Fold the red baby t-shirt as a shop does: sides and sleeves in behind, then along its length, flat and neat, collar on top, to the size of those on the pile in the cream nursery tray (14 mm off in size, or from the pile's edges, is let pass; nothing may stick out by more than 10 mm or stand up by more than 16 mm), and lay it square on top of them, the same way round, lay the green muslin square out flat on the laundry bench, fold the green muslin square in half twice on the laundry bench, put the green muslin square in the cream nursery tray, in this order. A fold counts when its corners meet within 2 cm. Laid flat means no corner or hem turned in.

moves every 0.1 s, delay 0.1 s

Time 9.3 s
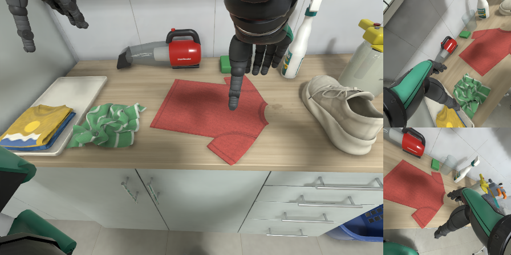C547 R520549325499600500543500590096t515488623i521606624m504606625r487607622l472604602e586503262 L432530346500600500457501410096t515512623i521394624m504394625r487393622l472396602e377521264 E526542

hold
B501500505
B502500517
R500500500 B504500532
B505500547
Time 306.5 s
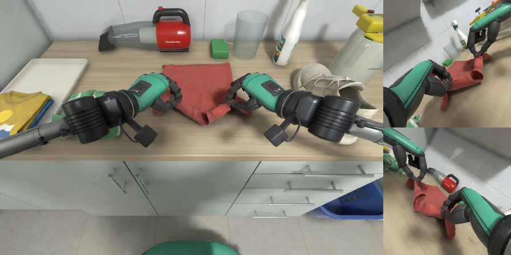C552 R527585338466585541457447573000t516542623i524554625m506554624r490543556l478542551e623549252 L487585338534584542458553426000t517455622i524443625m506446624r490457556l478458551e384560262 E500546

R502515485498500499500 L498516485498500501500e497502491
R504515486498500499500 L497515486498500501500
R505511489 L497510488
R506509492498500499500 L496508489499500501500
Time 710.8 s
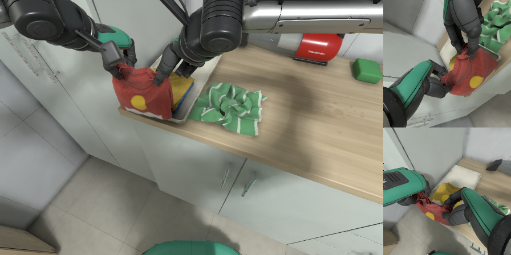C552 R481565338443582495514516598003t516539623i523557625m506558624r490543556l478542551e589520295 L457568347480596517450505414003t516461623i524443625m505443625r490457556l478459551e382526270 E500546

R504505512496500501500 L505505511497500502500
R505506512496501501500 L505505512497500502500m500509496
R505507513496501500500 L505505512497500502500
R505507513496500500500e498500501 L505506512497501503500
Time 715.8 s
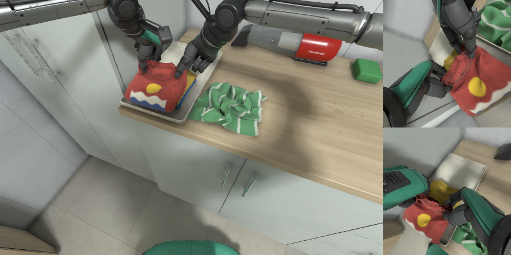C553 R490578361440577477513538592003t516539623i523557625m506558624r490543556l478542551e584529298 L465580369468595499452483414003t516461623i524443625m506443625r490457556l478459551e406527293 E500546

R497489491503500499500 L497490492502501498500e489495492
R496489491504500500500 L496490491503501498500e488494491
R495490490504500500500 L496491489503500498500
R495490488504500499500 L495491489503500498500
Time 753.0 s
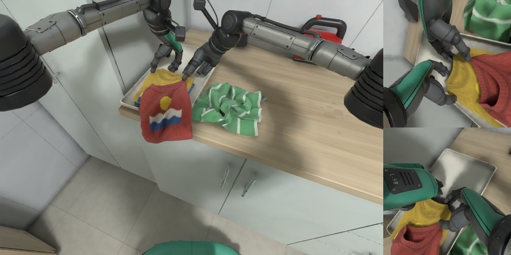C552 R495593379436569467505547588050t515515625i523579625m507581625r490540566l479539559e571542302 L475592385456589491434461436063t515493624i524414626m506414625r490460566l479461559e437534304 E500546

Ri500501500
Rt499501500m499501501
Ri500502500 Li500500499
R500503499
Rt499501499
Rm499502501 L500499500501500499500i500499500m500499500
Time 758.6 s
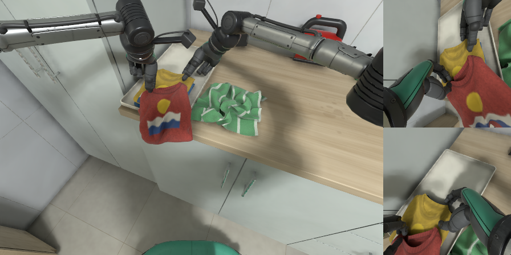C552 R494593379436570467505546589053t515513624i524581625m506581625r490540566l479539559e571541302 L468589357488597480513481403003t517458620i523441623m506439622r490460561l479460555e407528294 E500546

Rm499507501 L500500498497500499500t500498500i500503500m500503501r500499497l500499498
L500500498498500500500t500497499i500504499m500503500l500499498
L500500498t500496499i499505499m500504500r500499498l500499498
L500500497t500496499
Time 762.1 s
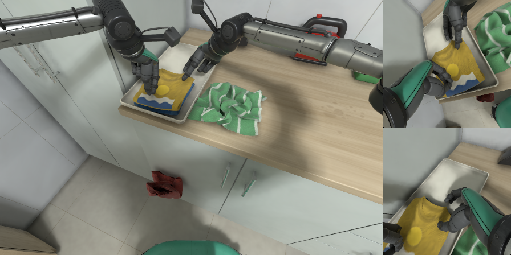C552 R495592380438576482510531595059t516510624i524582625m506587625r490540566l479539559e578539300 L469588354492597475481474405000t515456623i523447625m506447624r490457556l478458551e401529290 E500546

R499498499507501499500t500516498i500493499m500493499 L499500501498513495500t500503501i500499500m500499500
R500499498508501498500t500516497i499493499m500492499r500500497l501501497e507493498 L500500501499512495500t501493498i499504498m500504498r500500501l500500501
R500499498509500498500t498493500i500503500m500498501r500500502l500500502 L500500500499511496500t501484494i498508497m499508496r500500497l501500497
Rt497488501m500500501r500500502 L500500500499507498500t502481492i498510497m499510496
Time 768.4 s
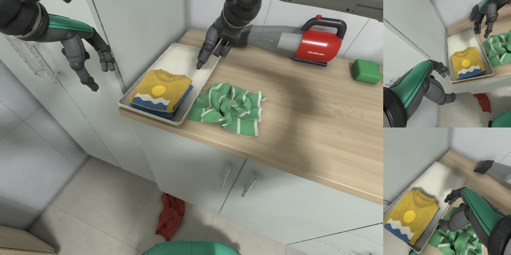C552 R507572367455588484517526595052t515514624i523581625m506583625r490540565l479539559e589523296 L450560335513599496491497400054t515488624i524418625m507419625r490460566l478461559e377527259 E500546

R514482487510496497500m500499500
R513485486508495496500
R512487486505495496500
R513488486503495495500
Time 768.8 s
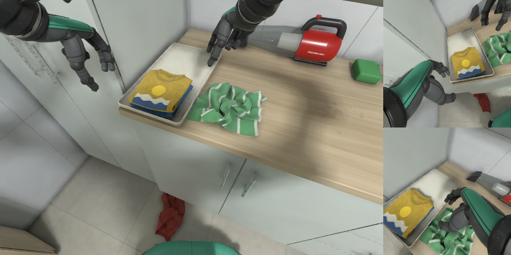C552 R513565362460592494512512599055t515512624i523582625m506582625r490540566l478539559e598520290 L450560335513599496491497400054t515488624i524418625m507419625r490460566l478461559e376527259 E500546

R514488486503494495500
R513488486503494495500
R513489486502495495500
R513491486502495495500
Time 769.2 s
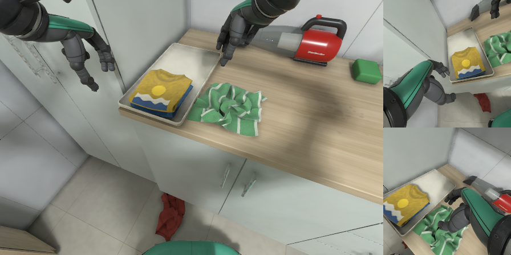C552 R519559356468594496505506600055t515512624i523582625m506582625r490540566l478539559e604518284 L450560335513599495491497400054t515488624i524418625m507419625r490460566l478461559e376527259 E500546

R512492486502495496500
R512493486502495496500e511496486
R512495487502495496500
R511497488502496496500
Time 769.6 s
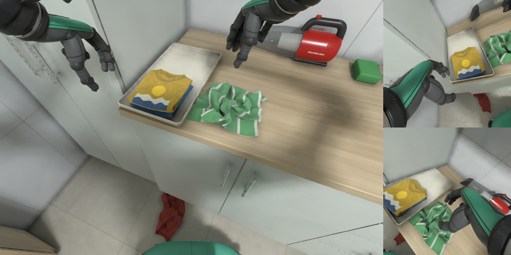C552 R525557350474597497498502600055t515512624i523582625m506582625r490540566l478539559e609517279 L450560335513599496491497400054t515488624i524418625m507419625r490460566l478461559e376527259 E500546

R510498489502496497500
R508498491502496497500
R507498492501497497500
hold
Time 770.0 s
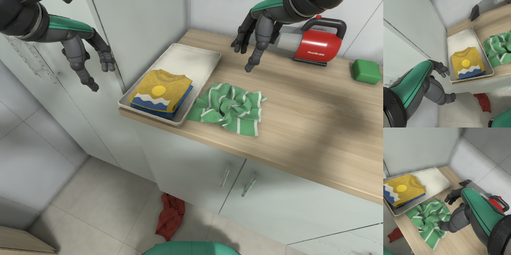C552 R529556345479598499492499600055t515512624i523582625m506582625r490540566l478539559e613517274 L450560335513599495491497400054t515488624i524418625m507419625r490460566l478461559e376527259 E500546

hold
R500500500
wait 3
R501500500 L501499499
hold
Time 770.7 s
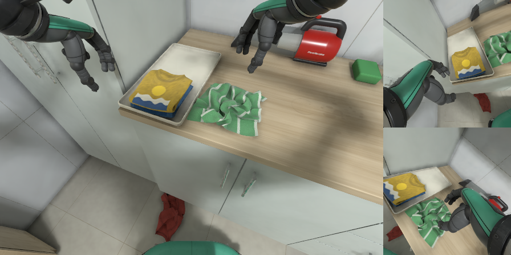C552 R530556345480598499491500600055t515512624i523582625m506582625r490540566l478539559e613517273 L450560335513599496491497400054t515488624i524418625m507419625r490460566l478461559e376527259 E500546

L501499499
hold
hold
hold
B499500502
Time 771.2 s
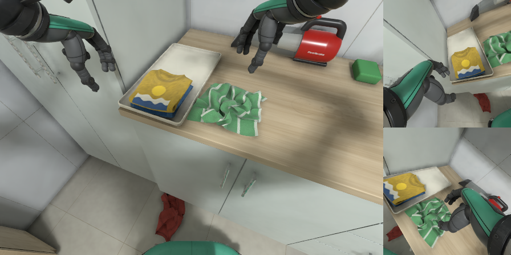C552 R530556345480598499491500600055t515512624i523582625m506582625r490540566l478539559e613518273 L450560335513599496491497400054t515488624i524418625m507419625r490460566l478461559e377527259 E500546

B498500509
B496500518
L499499499500500499500 B494499526
L499499499 B493499534
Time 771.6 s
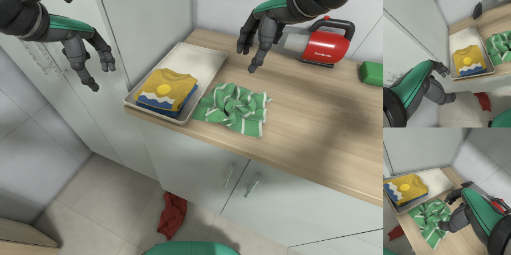C552 R530556345480598498491500600055t515512624i523582625m506582625r490540566l478539559e614518272 L450560335513599495491497400054t515488624i524418625m507419625r490460566l478461559e377527260 E500546

B491499542
B489499550
B487498557
B486498563
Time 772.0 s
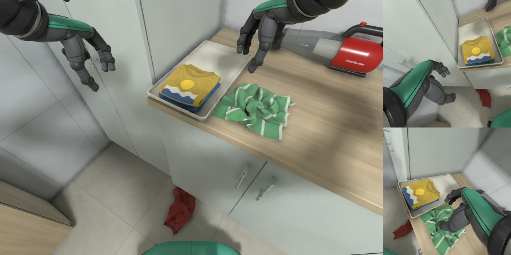C552 R530556345480598498491500600055t515512624i523582625m506582625r490540566l478539559e614518271 L450560335514599495491497400054t515488624i524418625m507419625r490460566l478461559e377527262 E500546

B485498568
B484498573
B483498576
B483498579
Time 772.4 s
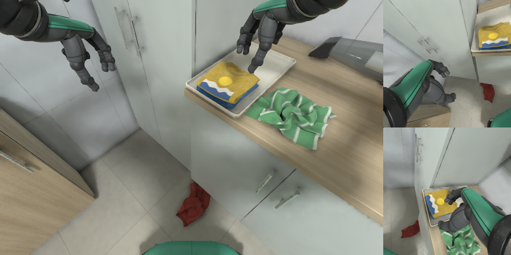C552 R530556345480598498491500600055t515512624i523582625m506582625r490540566l478539559e615518271 L450560335514599495491497400054t515488624i524418625m507419625r490460566l478461559e378527263 E500546

B483497581
B482497582
B482497581
B482498580
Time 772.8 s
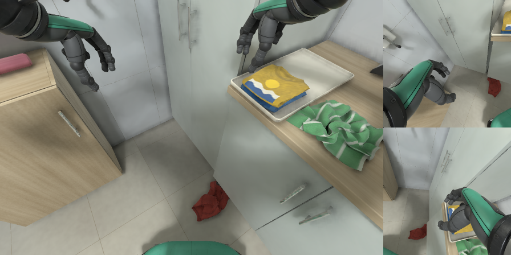C552 R530556345480598498491500600055t515512624i523582625m506582625r490540566l478539559e615518270 L450560335514599495491497400054t515488624i524418625m507419625r490460566l478461559e378527263 E500546

B483498578
B484498575
B484498571
B485498566
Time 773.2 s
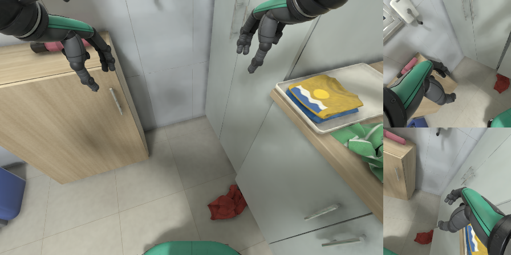C552 R530556345480598499491500600055t515512624i523582625m506582625r490540566l478539559e615518271 L450560335514599495491497400054t515488624i524418625m507419625r490460566l478461559e378527263 E500546

B487498560
B488498553
B490499546
R501500500 B492499539
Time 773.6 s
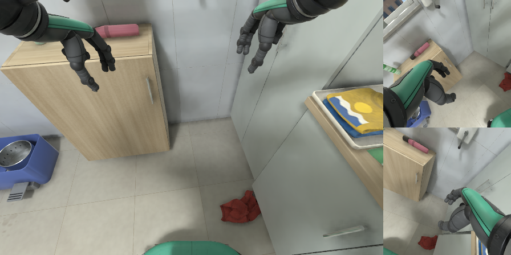C552 R530556345480598499491500600055t515512624i523582625m506582625r490540566l478539559e614518272 L450560335514599495491497400054t515488624i524418625m507419625r490460566l478461559e377527261 E500546

B493499531
B495500523
B497500514
hold
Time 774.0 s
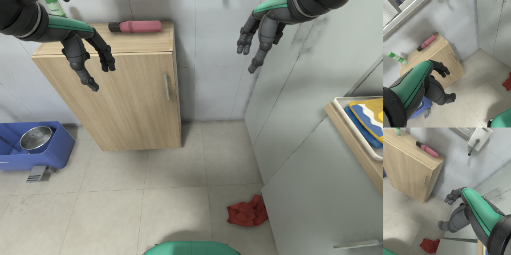C552 R530556345480598499491500600055t515512624i523582625m506582625r490540566l478539559e614518273 L450560335514599496491497400054t515488624i524418625m507419625r490460566l478461559e377527260 E500546

hold
R500502500
R498509499500499499500
R496517497500497498500t500499500i500501500m500501500
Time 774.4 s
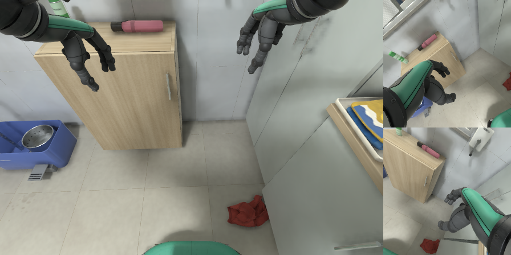C552 R530557345480598499491500600055t515512624i523582625m506582625r490540566l478539559e613518273 L450560335514599495491497400054t515488624i524418625m507419625r490460566l478461559e376527258 E500546

R495523497501496498500
R495527497501496498500t500498500i500502500
R496530497500495498500m500501500
R496531496500495498500m500501500
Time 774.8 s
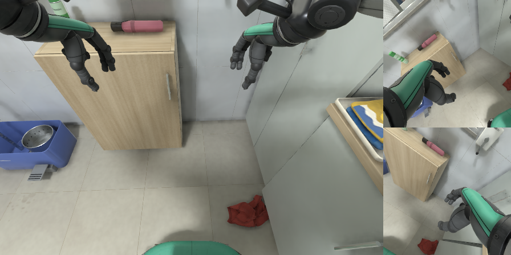C552 R528567344483599498485499599057t515511624i523583625m506583625r490540566l478539559e613521274 L450560335514599495491497400054t515488624i524418625m507419625r490460566l478461559e376527259 E500546

R496533495501495498500e500508502
R496535494501495497500t500498500i500502500m500502500e499507503
R496537494500494497500
R496539494500494497500t500498500i500502500m500502500
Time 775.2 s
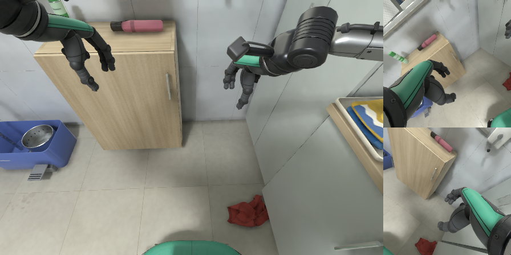C552 R527582342488599498477500597060t515509624i523585625m507585625r490540566l478539559e613525276 L450560335514599495491497400054t515488624i524418625m507419625r490460566l478461559e376527259 E500546

R497541494501493497500
R498542493501493497500t500498500i500502500m500502500
R499544493500492496500e495512506
R499545492498490496500t500498500i500502500m500502500e494511507
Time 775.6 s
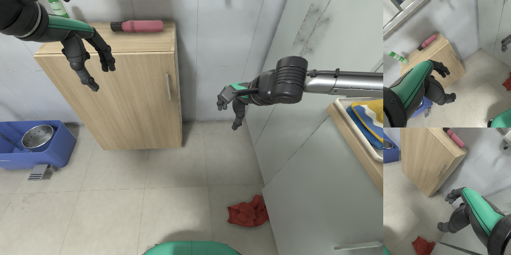C552 R526601339493600497467501594064t515507624i524587625m507586625r490540566l478539559e611531278 L450560335514599495491497400054t515488624i524418625m507419625r490460566l478461559e376527259 E500546

R501546491498489496500t500497500i500502500m500502500e494513506
R503548490499489495500m500502500e494515506
R505548490499489495500t500497500i500502500m500503500
R506548489498489496500i500502500
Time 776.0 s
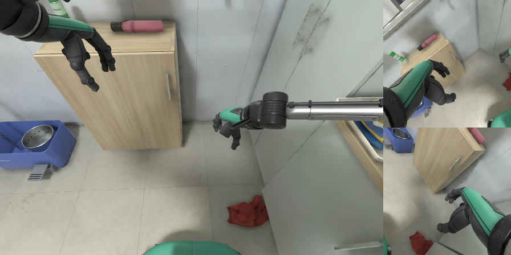C552 R527622335501600494452506588069t515505624i524589625m507589625r490540566l478539559e608537281 L450560335514599495491497400054t515488624i524418625m507419625r490460566l478461559e376527259 E500546

R507548489498489496500t500497500i500503500m500503500
R508548489499489495500e490516506
R509547489499489495500t500497500i500503500m500503500e489515507
R508546489499489495500e488516506
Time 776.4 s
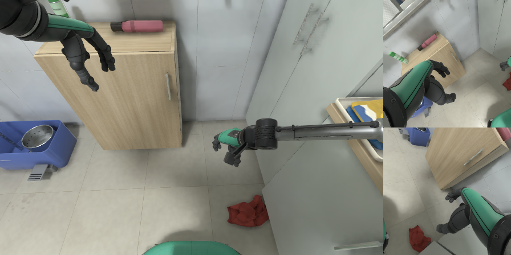C552 R530643330510599492439513578075t515502624i524592625m507592625r490540566l478539559e605544284 L450560335514599496491497400054t515488624i524418625m507419625r490460566l478461559e376527259 E500546

R508546488499489496500t500497500i500503500m500503500e487518506
R508544488499489496500
R508543488499490496500t500497500i500503500m500502500
R508540489500490496500m500502500
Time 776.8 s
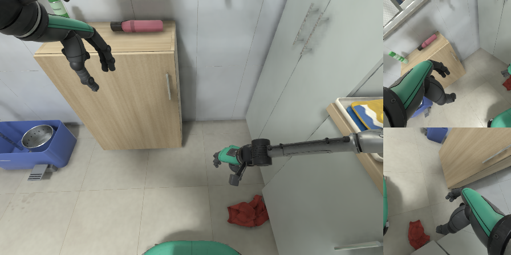C552 R534663325518598492428519566081t515499624i524595625m507595625r490540566l478539559e599551287 L450560335514599495491497400054t515488624i524418625m507419625r490460566l478461559e376527259 E500546

R509540489501489497500t500498500i500502500m500502500
R509538489501489497500t501498500i500502500m500503500
R510536489500490497500i500502500
R510535489500491497500t500498500i500502500m500502500
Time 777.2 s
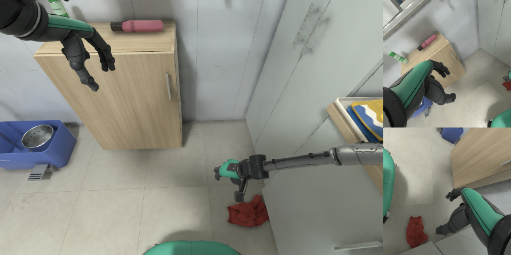C552 R538681321524597496419523554086t515496624i524598625m507598625r490540566l478539559e593560287 L450560335514599495491497400054t515488624i524418625m507419625r490460566l478461559e376527259 E500546

R510534489500491497500t500498500i500502500m500502500
R510532489500491497500t500498500i500502500
R509529491501492497500m499502500
R509527491501493498500t500498500i500502500m499502500
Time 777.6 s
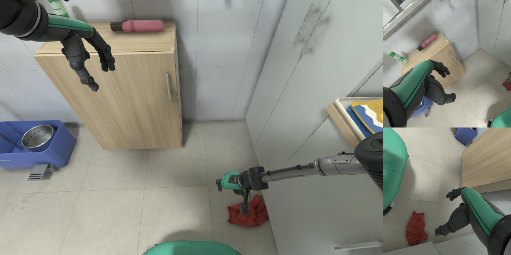C552 R543696316529596499413527542091t515493624i524600625m507600625r490540566l478539559e586569286 L450560335514599495491497400054t515488624i524418625m507419625r490460566l478461559e376527259 E500546

R509525491500493498500i500501500
R508523492500493498500i500501500m500502500
R507520493500494498500
R506517494500495498500
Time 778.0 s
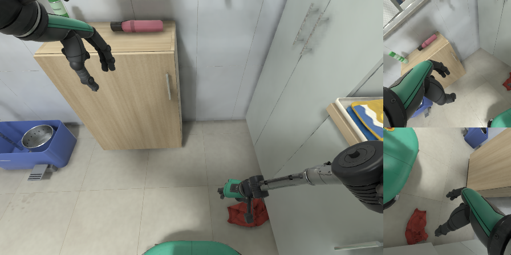C552 R546707313532595502410530533095t515492624i524602625m506602625r490540566l478539559e579576284 L450560335514599495491497400054t515488624i524418625m507419625r490460566l478461559e376527259 E500546

R504510497
hold
R500500500
hold
R500500500500499500500
